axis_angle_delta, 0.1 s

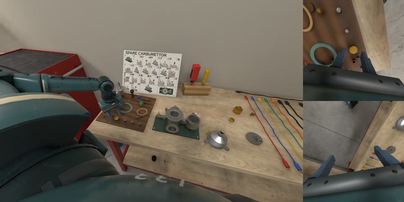R 362 -318 1101, -1 0 -100, 50 87 0, 110. L 306 475 848, 1 0 -100, -98 18 -1, 41. Base. Head 38 42. Camera 95 51 1334, 59 46 -66, 61 -79 0

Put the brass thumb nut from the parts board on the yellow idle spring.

right position: 0.0 0.0 0.0
left position: 0.1 -0.2 -1.4
base: 0.0 0.0 0.0
